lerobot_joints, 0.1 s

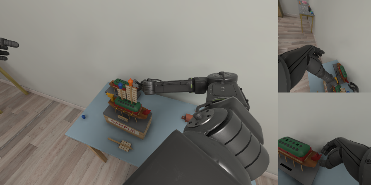R joints 26 73 -53 108 13 -58 134, 519 -420 121, 51 20 -84, 41 -91 2, 22, tips 13 22 104, 20 57 106, 5 57 105, -8 33 56, -18 33 50. L joints 116 38 -82 106 -93 67 -57, 520 4 541, 10 -81 -58, -88 -35 33, 81, tips 13 10 103, 18 -89 104, 3 -90 105, -11 -90 102, -24 -88 86. Torso joints 798. Base. Head -42 47. Camera 113 -54 668, 50 -45 -74, -67 -75 0
{"right_j1.pos": 26.4, "right_j2.pos": 72.9, "right_j3.pos": -53.4, "right_j4.pos": 107.8, "right_j5.pos": 13.4, "right_j6.pos": -58.2, "right_j7.pos": 134.3, "right_grip.pos": 27, "right_thumb_x.pos": 12.8, "right_thumb_y.pos": 22.0, "right_thumb_z.pos": 104.2, "right_index_x.pos": 20.4, "right_index_y.pos": 56.8, "right_index_z.pos": 105.7, "right_middle_x.pos": 4.7, "right_middle_y.pos": 56.5, "right_middle_z.pos": 105.0, "right_ring_x.pos": -8.2, "right_ring_y.pos": 33.5, "right_ring_z.pos": 55.7, "right_little_x.pos": -17.7, "right_little_y.pos": 32.6, "right_little_z.pos": 50.2, "left_j1.pos": 115.6, "left_j2.pos": 37.9, "left_j3.pos": -82.2, "left_j4.pos": 105.7, "left_j5.pos": -92.9, "left_j6.pos": 67.1, "left_j7.pos": -57.4, "left_grip.pos": 100, "left_thumb_x.pos": 12.6, "left_thumb_y.pos": 10.3, "left_thumb_z.pos": 103.3, "left_index_x.pos": 17.7, "left_index_y.pos": -89.0, "left_index_z.pos": 104.3, "left_middle_x.pos": 3.3, "left_middle_y.pos": -89.5, "left_middle_z.pos": 105.3, "left_ring_x.pos": -10.6, "left_ring_y.pos": -90.1, "left_ring_z.pos": 102.1, "left_little_x.pos": -23.7, "left_little_y.pos": -87.9, "left_little_z.pos": 85.7, "t1.pos": 798.5, "forward.pos": 0.0, "left.pos": 0.0, "turn_left.pos": 0.0, "pan.pos": -41.8, "tilt.pos": 47.2}

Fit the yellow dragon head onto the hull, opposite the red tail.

{"right_j1.pos": 23.1, "right_j2.pos": 81.7, "right_j3.pos": -54.9, "right_j4.pos": 113.7, "right_j5.pos": 14.1, "right_j6.pos": -50.2, "right_j7.pos": 130.4, "right_grip.pos": 27, "right_thumb_x.pos": 12.6, "right_thumb_y.pos": 22.2, "right_thumb_z.pos": 104.2, "right_index_x.pos": 20.3, "right_index_y.pos": 57.5, "right_index_z.pos": 105.7, "right_middle_x.pos": 4.8, "right_middle_y.pos": 56.5, "right_middle_z.pos": 105.0, "right_ring_x.pos": -8.3, "right_ring_y.pos": 33.4, "right_ring_z.pos": 55.6, "right_little_x.pos": -17.8, "right_little_y.pos": 33.0, "right_little_z.pos": 49.8, "left_j1.pos": 115.6, "left_j2.pos": 37.9, "left_j3.pos": -82.3, "left_j4.pos": 105.6, "left_j5.pos": -92.9, "left_j6.pos": 67.1, "left_j7.pos": -57.4, "left_grip.pos": 100, "left_thumb_x.pos": 12.6, "left_thumb_y.pos": 10.3, "left_thumb_z.pos": 103.3, "left_index_x.pos": 17.7, "left_index_y.pos": -89.0, "left_index_z.pos": 104.3, "left_middle_x.pos": 3.3, "left_middle_y.pos": -89.5, "left_middle_z.pos": 105.3, "left_ring_x.pos": -10.6, "left_ring_y.pos": -90.1, "left_ring_z.pos": 102.1, "left_little_x.pos": -23.7, "left_little_y.pos": -87.9, "left_little_z.pos": 85.7, "t1.pos": 798.5, "forward.pos": 0.1, "left.pos": 0.2, "turn_left.pos": 0.0, "pan.pos": -41.8, "tilt.pos": 47.2}
